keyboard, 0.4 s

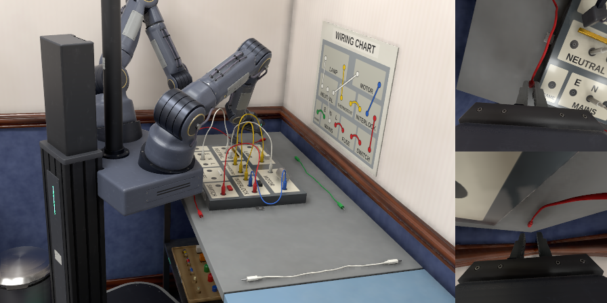R 156 698 1973, 43 58 69, -85 0 52, 24. L -101 690 1846, 18 98 11, 51 0 -86, 11. Base. Camera 750, 2 37 93, 100 -6 0

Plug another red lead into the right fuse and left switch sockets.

R> a1 f5 s7 i1 q1 L> x11
